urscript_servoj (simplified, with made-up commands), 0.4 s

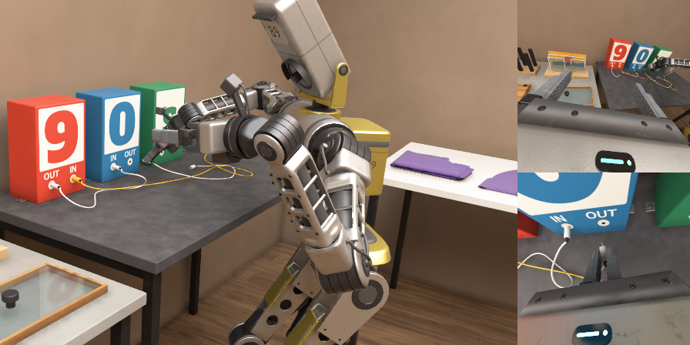R joints 55 93 -65 121 -133 63 72, 431 -468 71, 56 -33 -76, -51 -86 0, 11. L joints 26 57 33 101 -63 87 -30, 403 366 353, 58 -80 -16, -81 -59 -2, 110. Torso joints 363. Base. Camera 504 1348 580, -22 -93 -28, -97 21 9
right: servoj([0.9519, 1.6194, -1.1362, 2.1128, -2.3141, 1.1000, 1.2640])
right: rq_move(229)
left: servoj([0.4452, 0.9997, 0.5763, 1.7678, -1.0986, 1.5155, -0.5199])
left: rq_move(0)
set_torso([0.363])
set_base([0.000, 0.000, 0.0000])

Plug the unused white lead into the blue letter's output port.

right: servoj([0.9545, 1.4734, -1.1227, 1.9687, -2.3700, 1.2194, 1.3482])
right: rq_move(255)
set_base([0.000, 0.000, 0.0002])
